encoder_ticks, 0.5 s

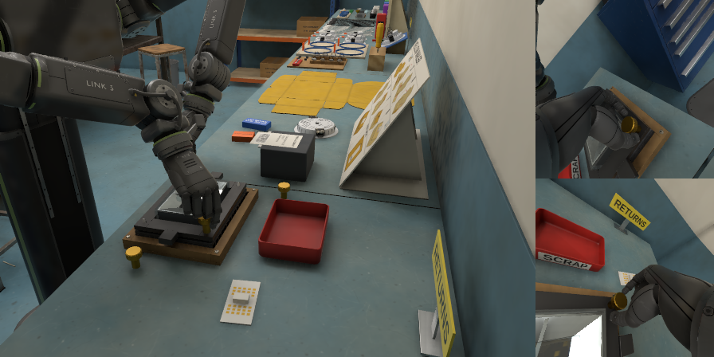R joints 98 34 -116 109 51 -73 105, 540 -127 76, 0 0 -100, 95 -31 0, 21, tips 13 16 105, 13 63 105, 5 37 62, -8 34 55, -18 33 50. L joints 122 17 -146 120 0 7 94, 380 10 77, 0 0 -100, 3 100 0, 21, tips 13 -16 105, 13 -63 106, 5 -36 62, -8 -34 56, -18 -33 50. Torso joints 661. Base. Camera 929 -600 473, -43 77 -47, 87 49 -1
3167,2433,725,3289,2625,1218,3247,21,13,16,105,13,63,105,5,37,62,-8,34,55,-18,33,50,3440,2241,385,3412,2052,2126,3112,21,13,-16,105,13,-63,106,5,-36,62,-8,-34,56,-18,-33,50,661,0,0,2048

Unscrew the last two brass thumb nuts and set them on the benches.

3262,2226,587,3132,2933,1114,3632,21,13,16,105,13,63,105,5,37,62,-8,34,55,-18,33,50,3333,2231,501,3223,1814,2532,2962,21,12,-16,105,13,-62,106,5,-36,62,-8,-34,56,-18,-33,49,662,0,0,2048
